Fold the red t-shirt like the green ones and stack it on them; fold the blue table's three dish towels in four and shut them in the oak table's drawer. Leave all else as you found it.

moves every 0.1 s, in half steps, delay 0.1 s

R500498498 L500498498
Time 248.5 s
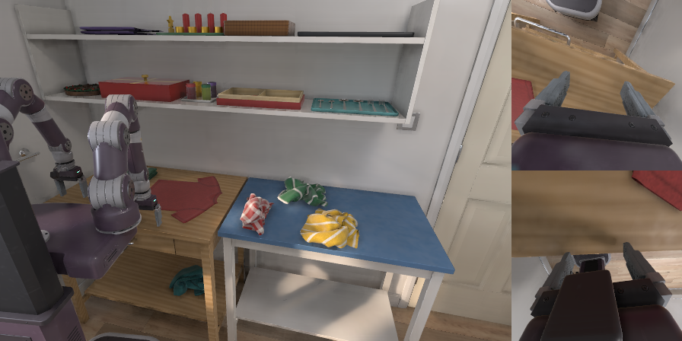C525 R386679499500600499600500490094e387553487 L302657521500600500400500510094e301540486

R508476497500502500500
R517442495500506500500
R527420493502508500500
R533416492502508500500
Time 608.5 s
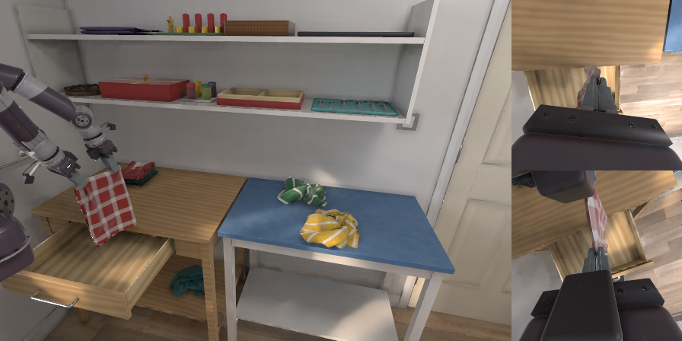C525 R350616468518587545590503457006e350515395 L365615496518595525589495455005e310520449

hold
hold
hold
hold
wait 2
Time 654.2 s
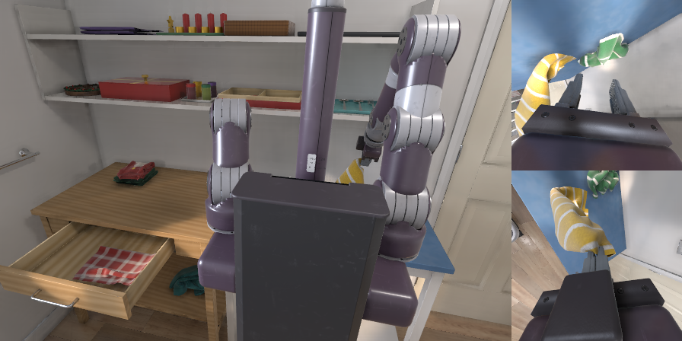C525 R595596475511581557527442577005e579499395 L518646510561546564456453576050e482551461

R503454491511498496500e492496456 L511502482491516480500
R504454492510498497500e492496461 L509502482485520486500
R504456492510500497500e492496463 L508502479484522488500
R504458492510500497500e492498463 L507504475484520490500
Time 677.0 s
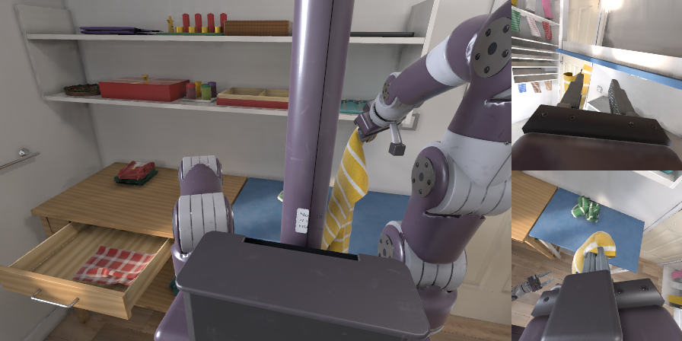C525 R572559432505564576593470519005e565501321 L516683424581517556444500583047e464610416

hold
hold
hold
hold
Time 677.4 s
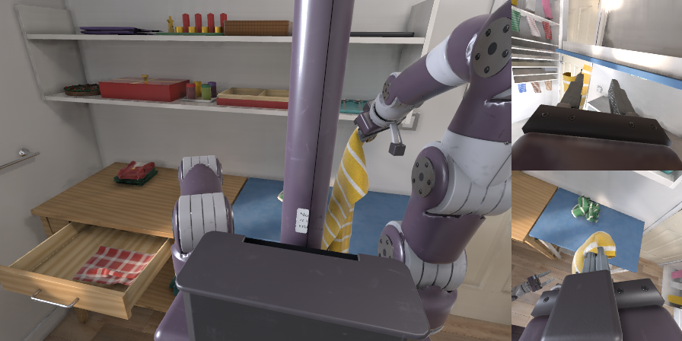C525 R572559432505564576593470519005e565501321 L516683424581517556444500583047e464610416

L506498500
L539496503500498500500
L573494504501494502500
R504498499 L587492504505492503500
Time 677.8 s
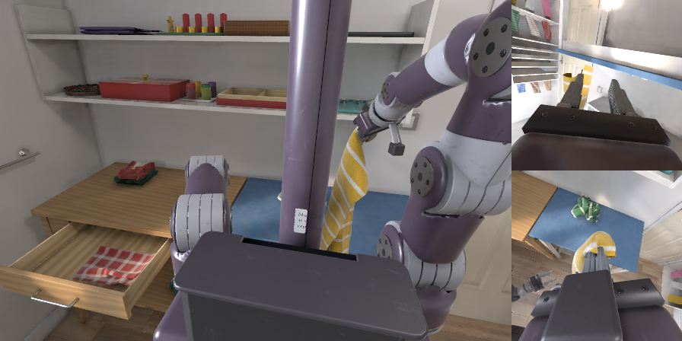C525 R572559432506564576593470519005e565501321 L522683425581518556443500582047e470610417

L585490504509488503500
L576490508515486502500
L565490507517484501500
L537494505511488501500
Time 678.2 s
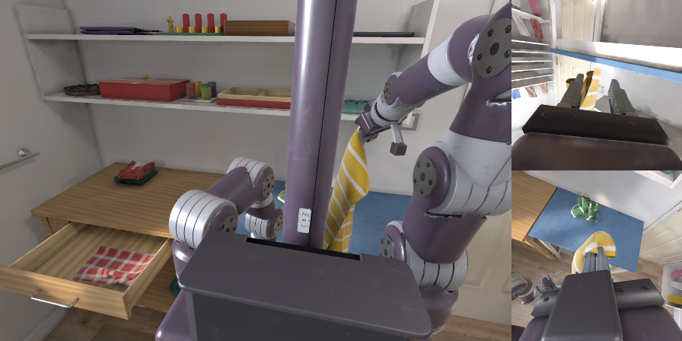C525 R573559432505564576593470519005e565501321 L539682427576514564437492577047e505609410

Re502500499 L513496500e536504489
L503498501502498499497e523506501
L519498509511492501497
L539498517520484502500
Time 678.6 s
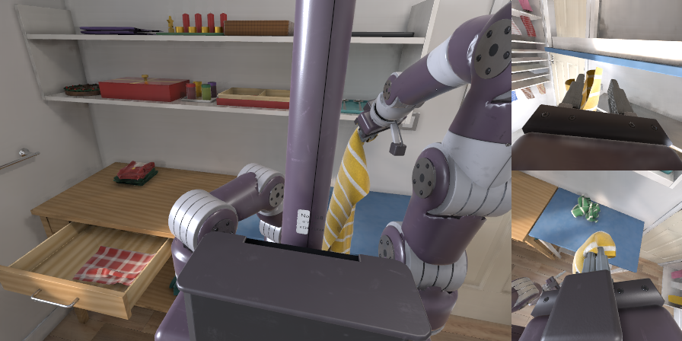C525 R572559432505564576593470519005e565501321 L543681428573512568433488574044e516610404

L542494520525478505500
Re500498500 L536494522525476505500e548518447
Re500496500 L527496525518484503500e529514478
L520498529
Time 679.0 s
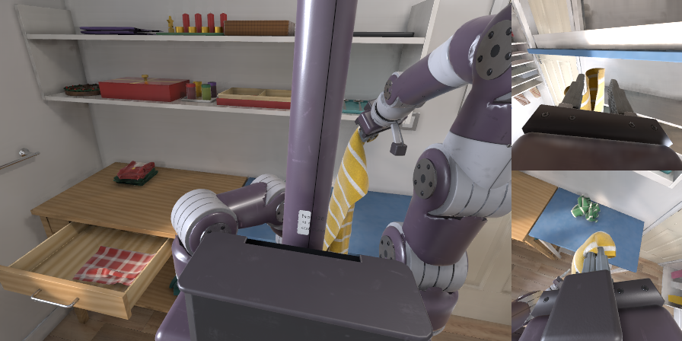C525 R573558431505564577593470519005e565501321 L552680432562501578424475560044e526613394

L517500533
L515500535
L515498535
L511498534
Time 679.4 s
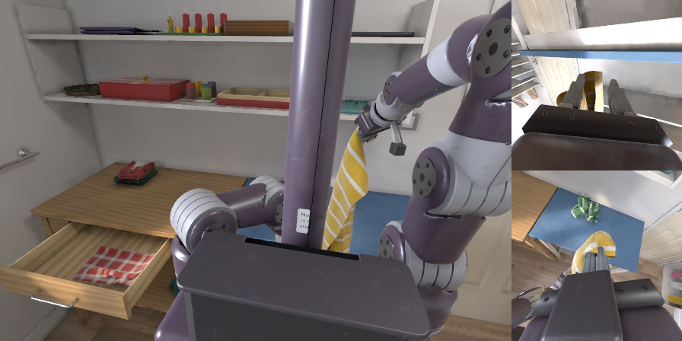C525 R572559432505564576593470519005e565501321 L556681440561500579424474559044e526614397

L505498522
hold
hold
L499498498
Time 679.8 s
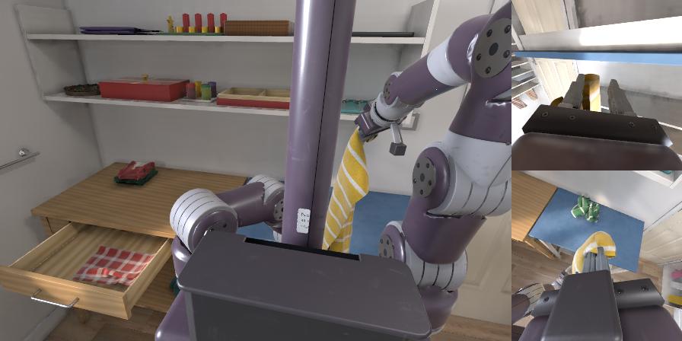C525 R572559432505564576593470519005e565501321 L557681444561500579424474559044e525613400

hold
hold
hold
hold
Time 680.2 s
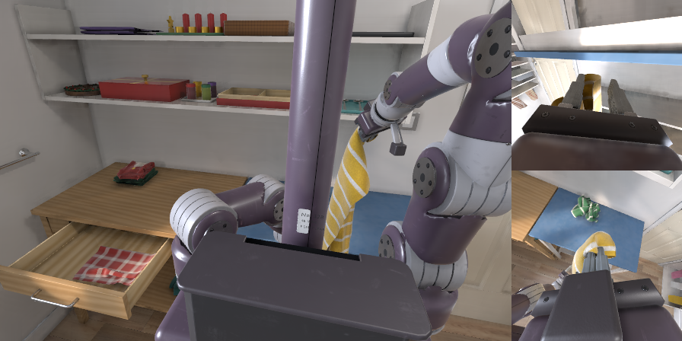C525 R572559432505564576593470519005e565501321 L557680443561500579424474559044e525613400

hold
hold
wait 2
L500498500500500500486
L500498500500500500471
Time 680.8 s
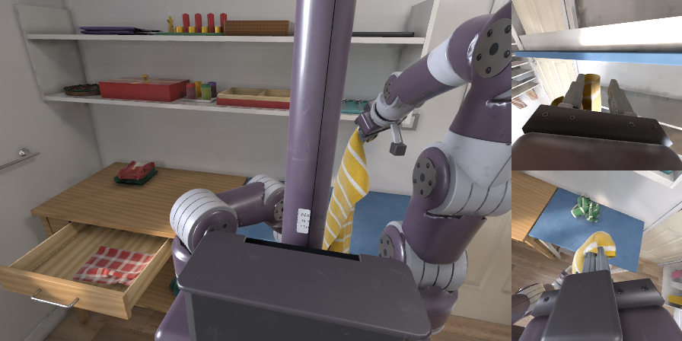C525 R572559432505564576593470519005e565501321 L557680443561500579424474559044e525613400

L500498500
L501500502
hold
hold
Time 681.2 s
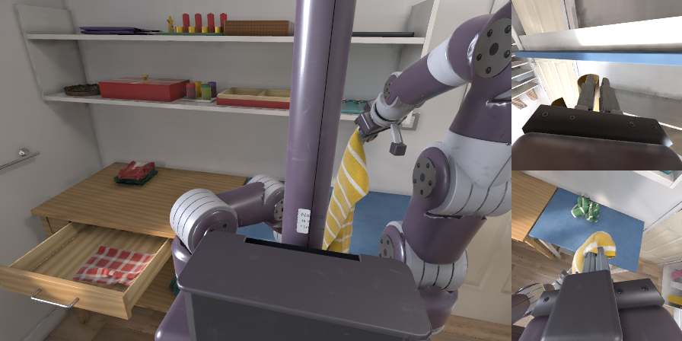C525 R572559432505564576593470519005e565501321 L557681444561500579424474559015e525613400

L497498499
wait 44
L499498498500500500492
L500498500500500500492
L500498500500500500493
hold
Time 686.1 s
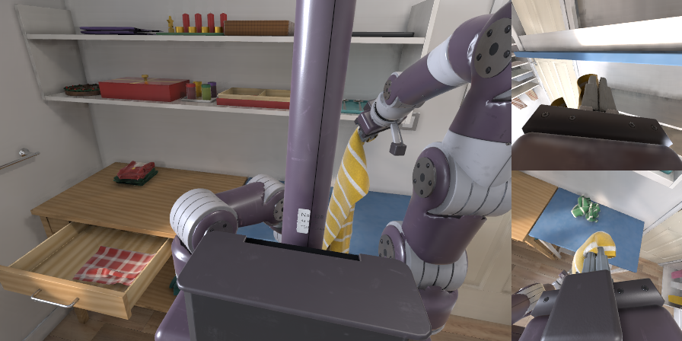C525 R572559432505564576593470519005e565501321 L557681444561500579424474559006e525613400

hold
hold
hold
hold
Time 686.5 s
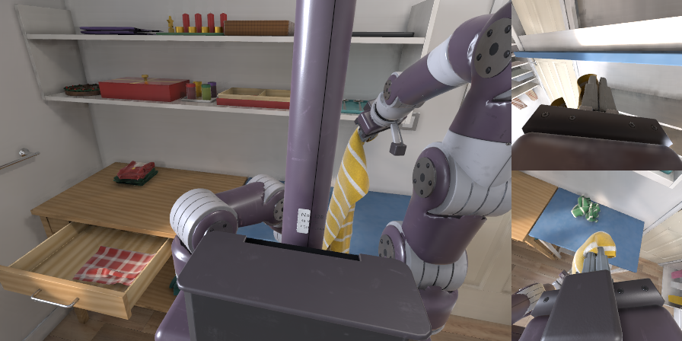C525 R572559432505564576593470519005e565501321 L558680444561500579424474559006e525613400

hold
L496498499
hold
L498500501
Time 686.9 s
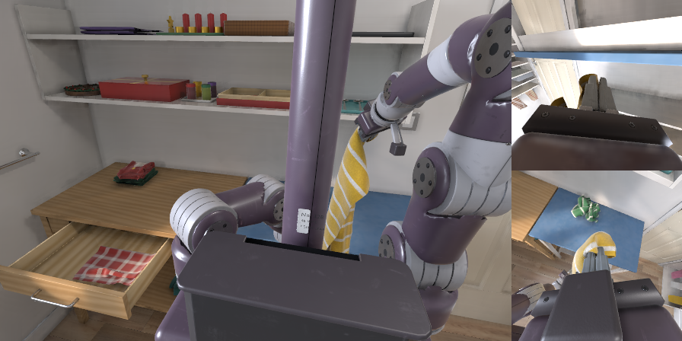C525 R572559432505564576593470519005e565501321 L557680444561500579424474559006e525613400

hold
hold
L499498498
hold
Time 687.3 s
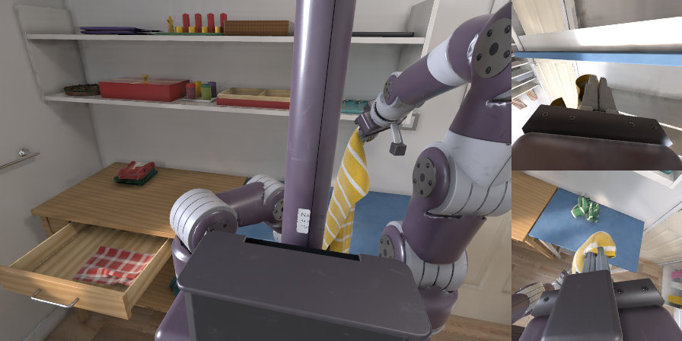C525 R572559432505564576593470519005e565501321 L557681444561500579424474559006e525613400

hold
hold
hold
hold
hold
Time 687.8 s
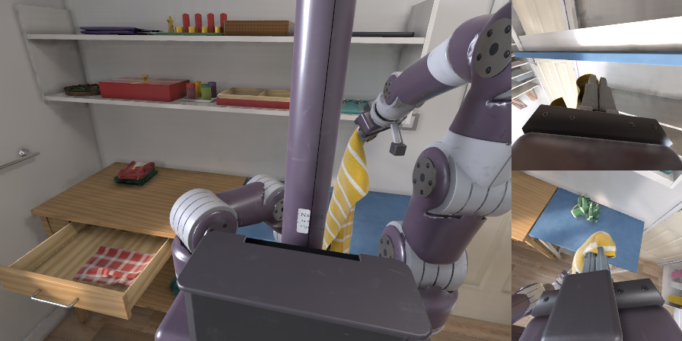C525 R572559432505564576593470519005e565501321 L557681444561500579424474559006e525613400

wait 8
R499500498 L496494499
R510504499499500496500 L480476502494498506500
R519508500500502494500 L463456503485498513500
R523512501499502492500 L456446506482498516500
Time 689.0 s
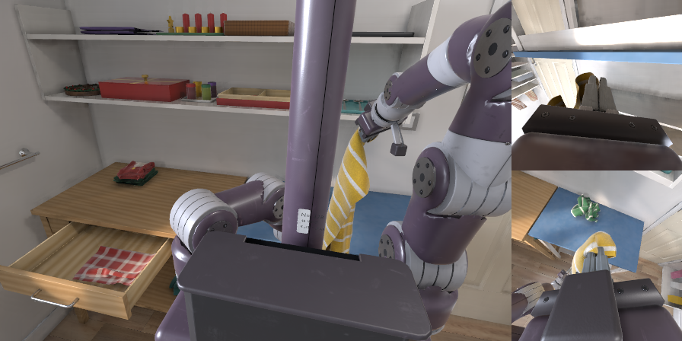C525 R573559432506564576593469519005e565501321 L556679444561503579424473559006e525610402

R525514498499502492500 L456444506484500516500
R525514498499502492500 L458442507483500514500
R522516497500502494500 L458440507483500514500
R522518497500502494500 L459440504483500512500
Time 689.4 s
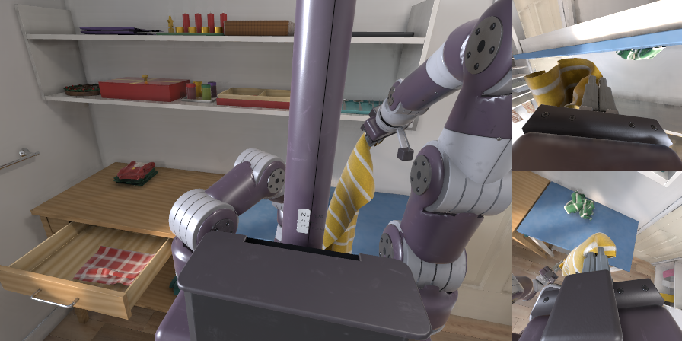C525 R578562432509564576592465519005e564500324 L547668445559519578427473562006e523589410

R522518495499502492500 L463440503485502513500
R521520493 L466438505493502519500
R518524492498502494500 L468436504501502523500
R518526492498502492500 L468434504506502525500
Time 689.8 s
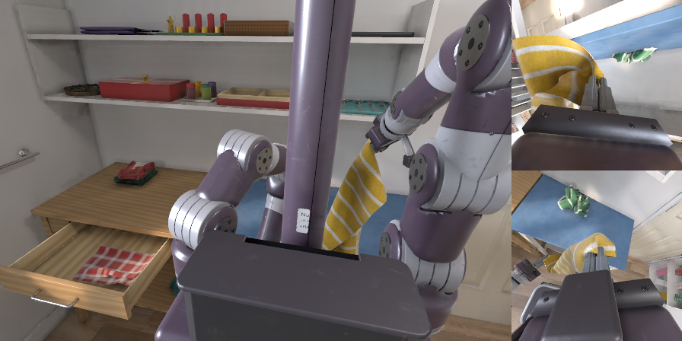C525 R583567432513564575590460518005e563499326 L538654446556536575431471566006e516568416

R518526492499502492500 L470434503506504525500
R517526493 L474438504505504523500
R517524495500502494500e501504516 L476444503505504522500
R517526495498500494500e502504518 L478444503503504522500e476422484
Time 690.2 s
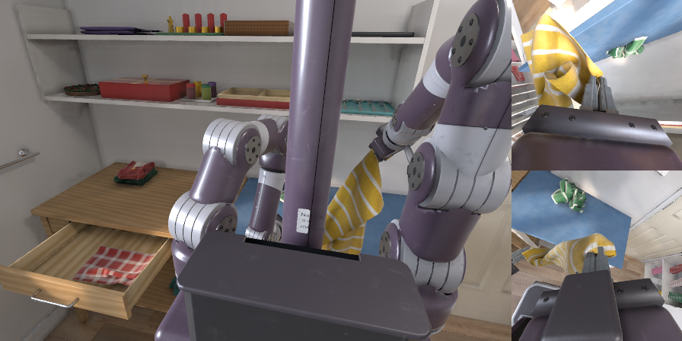C525 R587573431517564575588456518005e564499330 L532641446551543574439457567006e510549414

R515530493499500496500e503502522 L476438503503504524500
R515534493499500496500 L477432505503506524500
R515538493499500496500 L474430504503506524500
R513538494498502494500 L473430502502506525500
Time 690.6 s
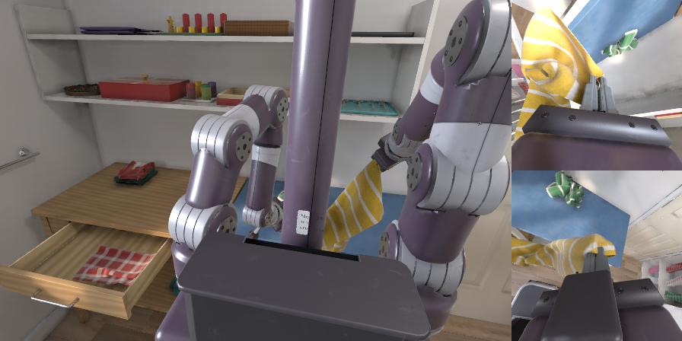C525 R590580430519564574586453519005e565499334 L527628447546550573450446568006e503531409

R511538494 L475430502502508525500
R511538494501500496500 L476430503502508525500
R509540495501500496500 L476430503503508524500
R507542496501500496500 L476430503505508522500
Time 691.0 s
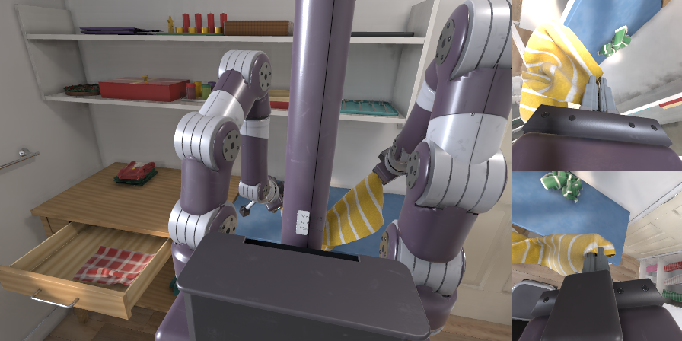C525 R592589429521564574585451519005e567500342 L522614447540557572464438570006e492513395

R505544496501500496500 L473432502507508521500
R506546498 L474432504507508521500
R506550498501500497500 L476432503505508522500
R503550497503500495500e516530545 L478432503504508520500e477486453
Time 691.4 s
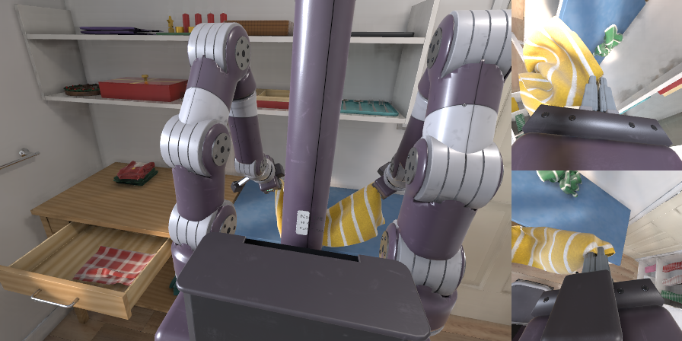C525 R594599429522564574584449519005e570502353 L516599448535560572479430569006e482504378

R503550497e515538539 L480430502504508520500
R503552497501500497500e516536545 L484432501504510520500
R501554497501498497500e519536555 L488432502504510518500
R497554499e519540559 L492432502502508514500
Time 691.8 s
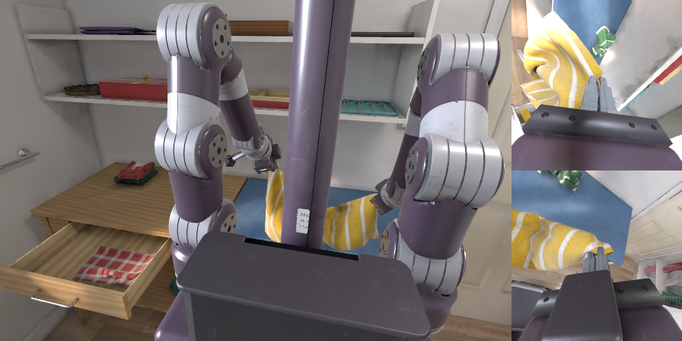C525 R594610429523562575582446519005e574509364 L512585448531563571494427568006e475499364

R492554502504500499500e517546562 L496434501501508510500
R484558503507498502500e513556561 L498436501502506508500e490506476
R474560504508496504500 L498436501504504505500
R466560506506496506500 L499436498504504505500
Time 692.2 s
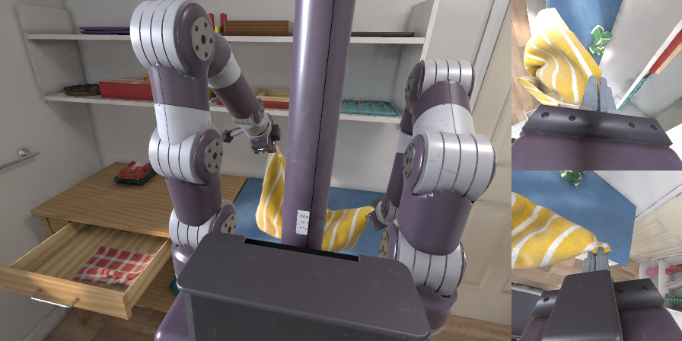C525 R593623429523560577582446518005e577519377 L512572449530564570504426567006e471499354

R461560508507496508500 L499436498502504506500
R464550505507494508500 L500448500501504504500
R480526502 L500474500
hold
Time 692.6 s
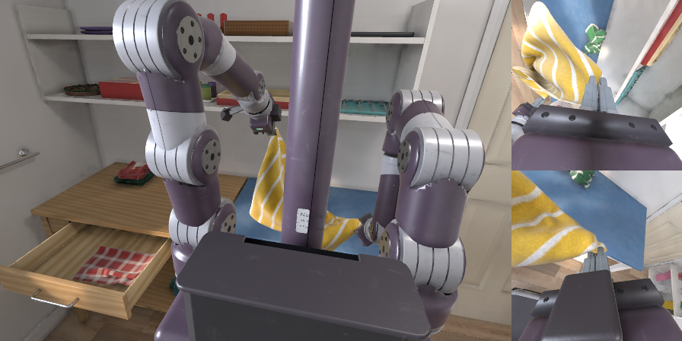C525 R586635431517557580584449519005e577533389 L512559449530564570509425565006e468500348

hold
hold
hold
hold
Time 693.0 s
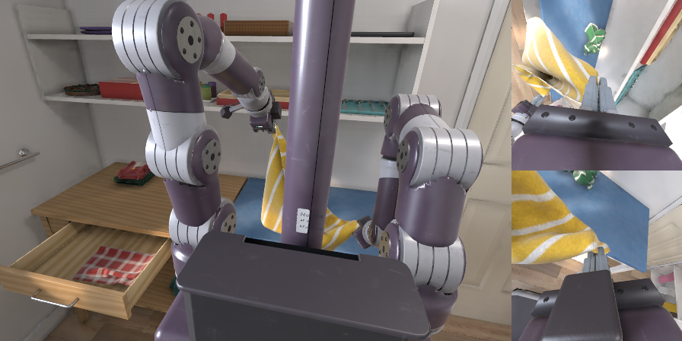C525 R585636431516557580584450519005e577534389 L512559449530564570509425565006e468500348

R498498501
hold
hold
hold
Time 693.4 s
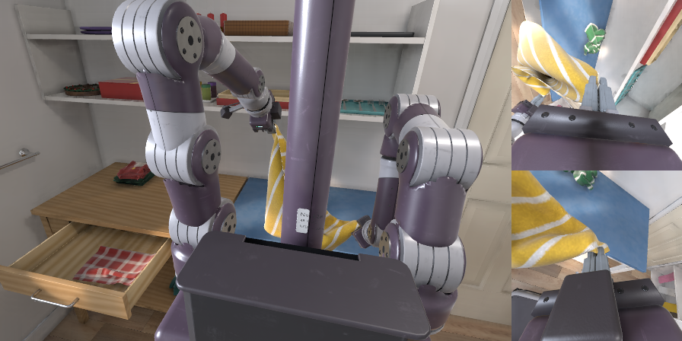C525 R585636431516557580584450519005e577534389 L512559449530564570509425565006e468500348

hold
hold
hold
hold
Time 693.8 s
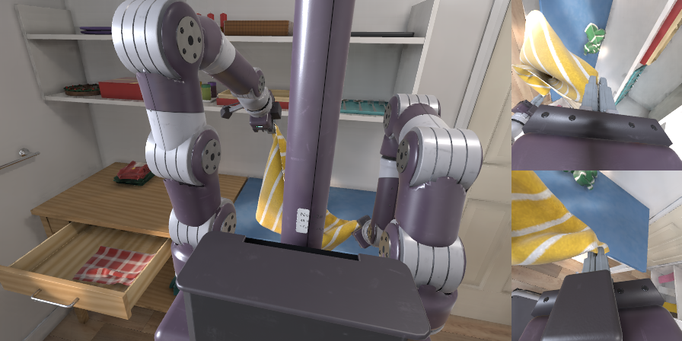C525 R585636431516557580584450519005e577534389 L512559449530564570509425565006e468500348

hold
hold
hold
hold
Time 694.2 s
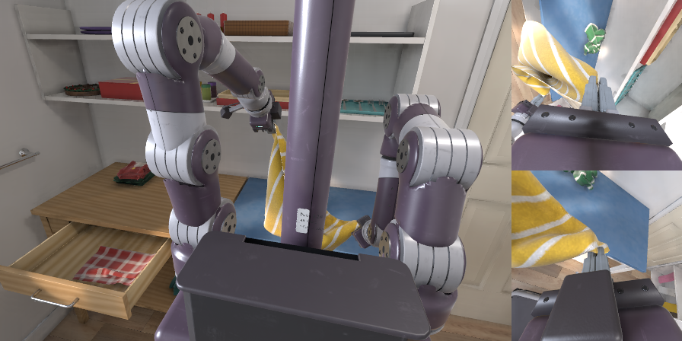C525 R585636431516557580584450519005e577534389 L512559449530564570509425565006e468500348

hold
hold
hold
hold
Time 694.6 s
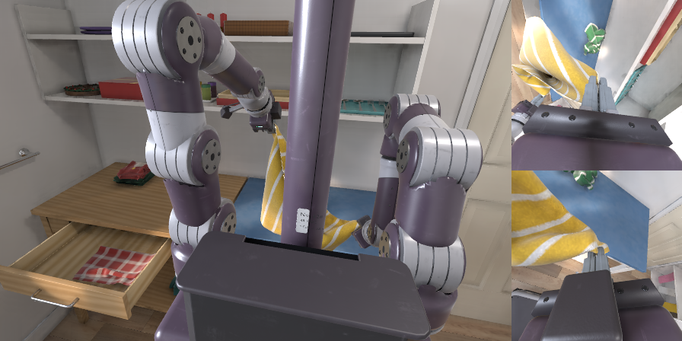C525 R585636431516557580584450519005e577534389 L512559449530564570509425565006e468500348

hold
hold
hold
hold
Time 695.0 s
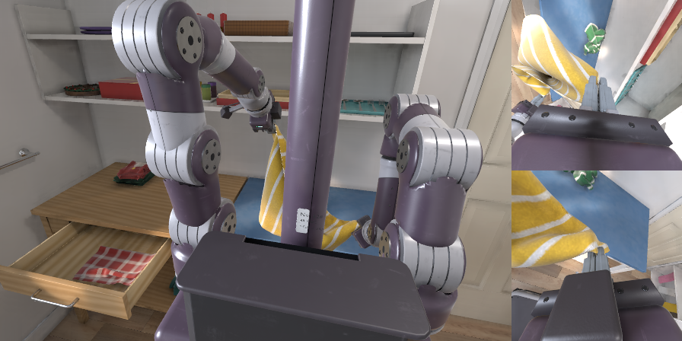C525 R585636431516557580584450519005e577534389 L512559449530564570509425565006e468500348

hold
hold
hold
hold
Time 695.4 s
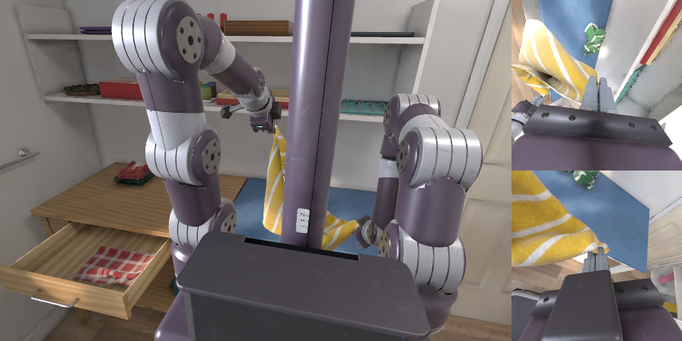C525 R585636431516557580584450519005e577534389 L512559449530564570509425565006e468500348

hold
hold
hold
hold
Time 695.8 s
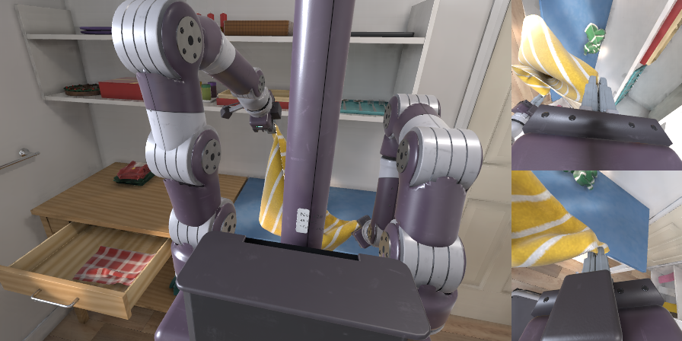C525 R585636431516557580584450519005e577534389 L512559449530564570509425565006e468500348

hold
hold
hold
hold
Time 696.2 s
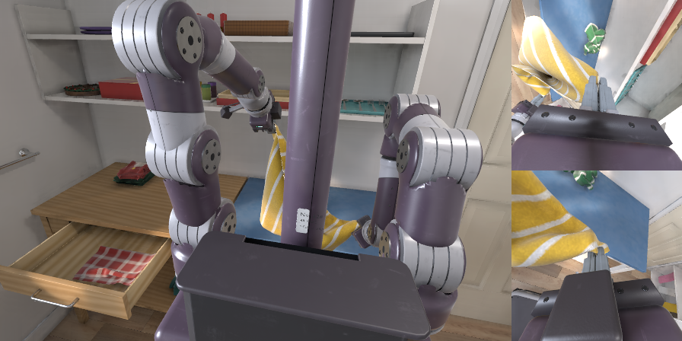C525 R585636431516557580584450519005e577534389 L512559449530564570509425565006e468500348

hold
hold
hold
hold
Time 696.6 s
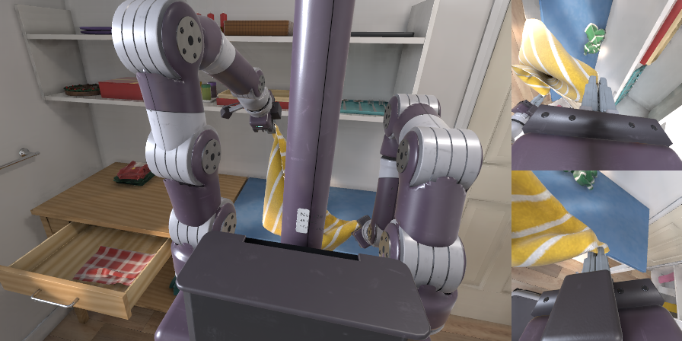C525 R585636431516557580584450519005e577534389 L512559449530564570509425565006e468500348

hold
hold
hold
hold
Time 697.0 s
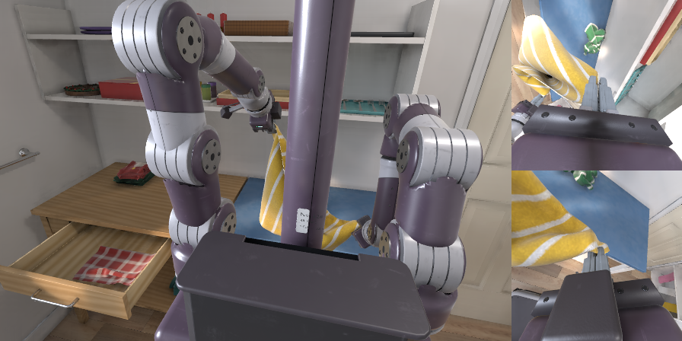C525 R585636431516557580584450519005e577534389 L512559449530564570509425565006e468500348

hold
hold
hold
hold
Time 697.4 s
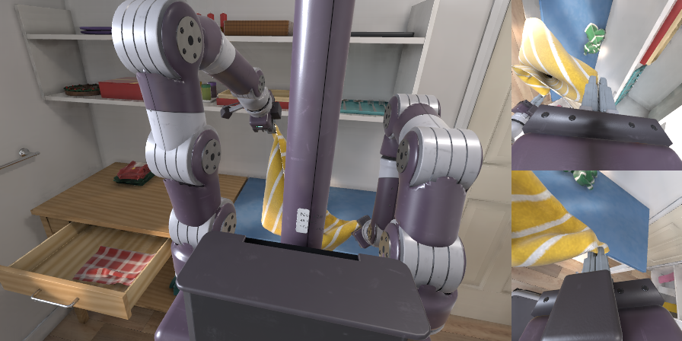C525 R585636431516557580584450519005e577534389 L512559449530564570509425565006e468500348

hold
hold
L499498498
hold
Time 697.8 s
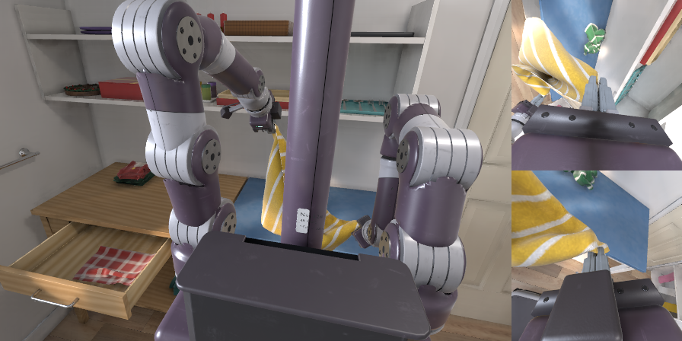C525 R585636431516557580584450519005e577534389 L512559449530564570509425565006e468500348

hold
hold
hold
hold
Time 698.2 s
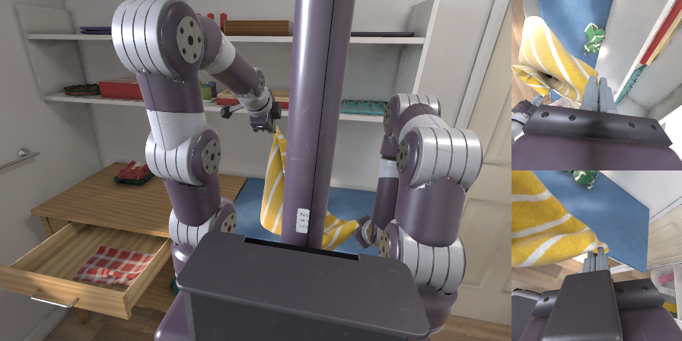C525 R585636431516557580584450519005e577534389 L512559449530564570509425565006e468500348

hold
hold
hold
hold
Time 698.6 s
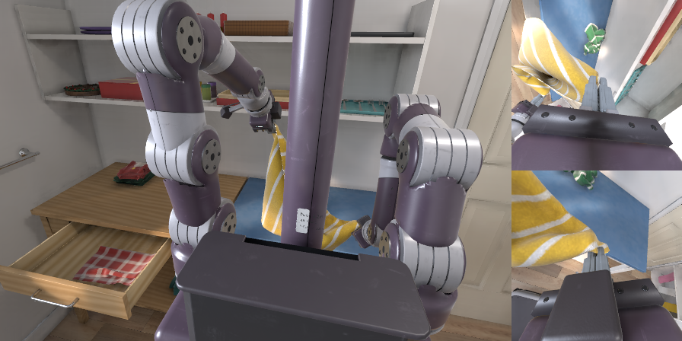C525 R585636431516557580584450519005e577534389 L512559449530564570509425565006e468500348

hold
R473532507504496505500
R445566513506492513500
R438576515507490515500
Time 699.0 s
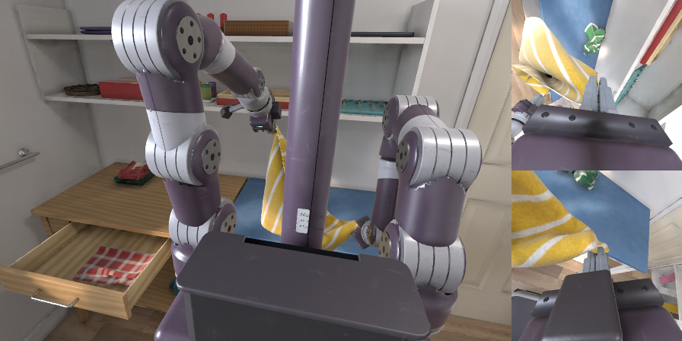C525 R583639432514557581585451520005e576537391 L512558448530564570509425565006e468500348

R442572514506490513500
R447564511506492511500
R450558507506492511500
R456550506505492509500
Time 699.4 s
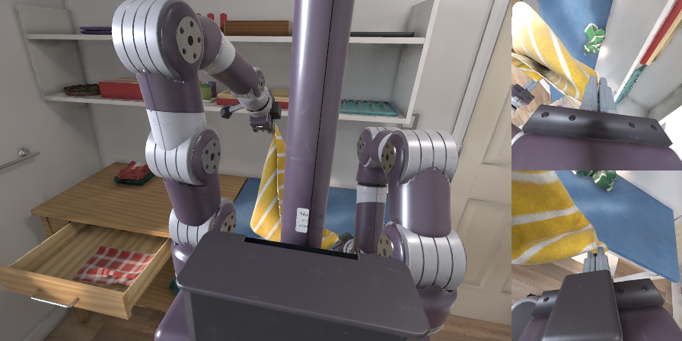C525 R570654435504554584588458523005e569556400 L512559449530564570509425565006e468500348

R462542506505492509500
R468534506504494507500
R474526504504494505519
R480520502504496505500
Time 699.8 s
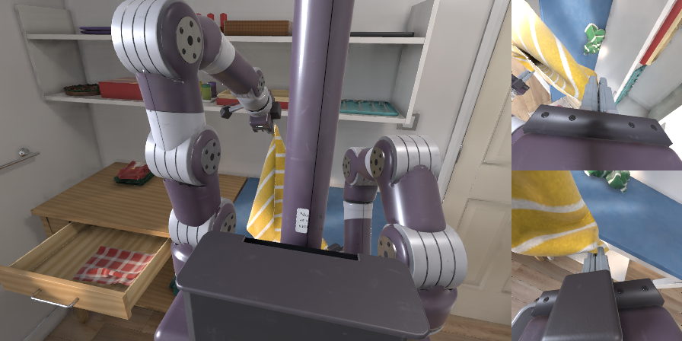C525 R562664437497551586589462525005e563567402 L512559449530564570509425565006e468500348

R484514501504496505531
R487510500503498503500
R492508501504498505500
R497512499504490513500
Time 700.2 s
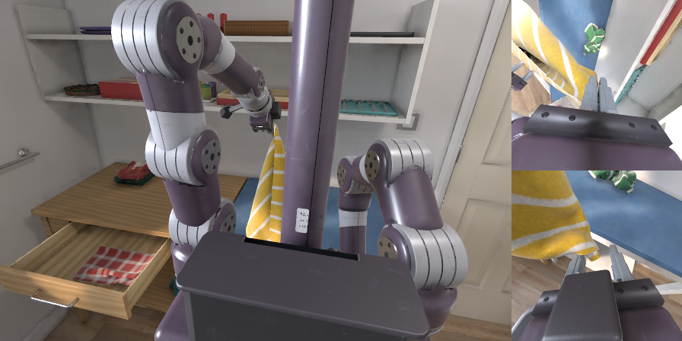C525 R558668438493548587590464527047e561573403 L512559449530564570509425565006e468500348

R505514494503480522500
R510514486502478527500 L501498497501500502500
R512514479502478527500
R513516475504476526500 L501498497
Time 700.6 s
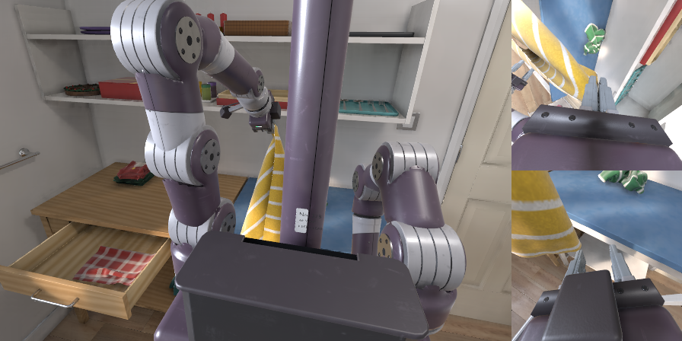C525 R559671437477544587590477536047e574578403 L511559449530564570509425565006e468500348

R516516470506478525500 L499498498
R522518464508480525500
R525520459510480524500
R529522453512482524500
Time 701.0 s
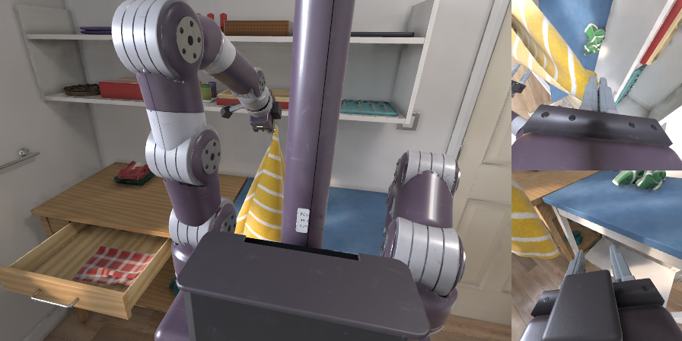C525 R562675431457534583587492548047e595588396 L512559449530564570510425565006e468500348

R529520453512486519500
R520512471508492512500
hold
R497498499
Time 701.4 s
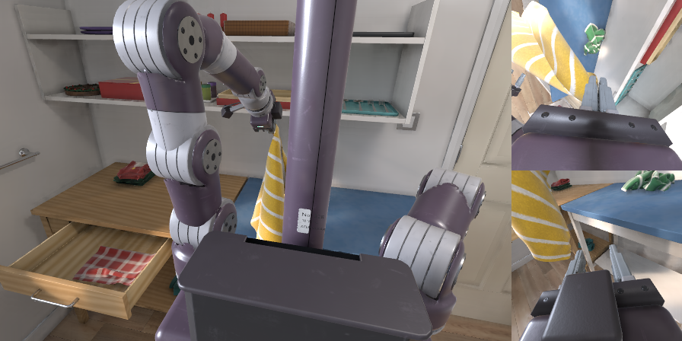C525 R567679423445521581583500557047e609599385 L512558448530564570510425565006e468500348

hold
hold
hold
hold
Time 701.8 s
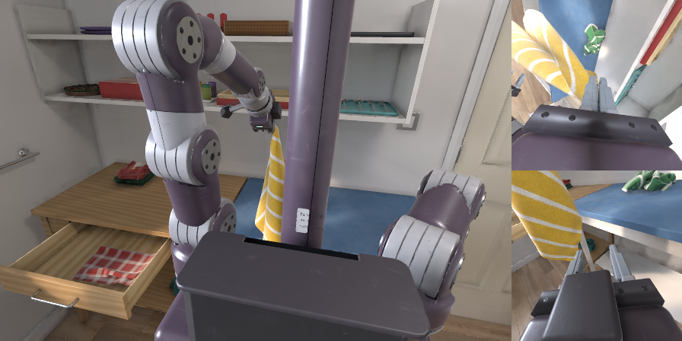C525 R567678423444521581582500557047e610599385 L512559449530564570510425565006e468500348

hold
hold
hold
hold
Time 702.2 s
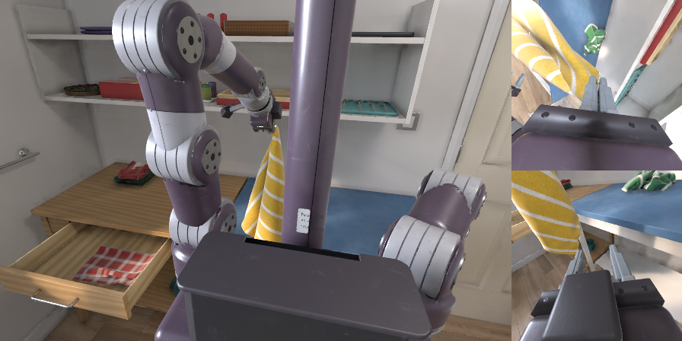C525 R567678423444521581582500557047e610599385 L512559449530564570510425565006e468500348

hold
hold
hold
hold
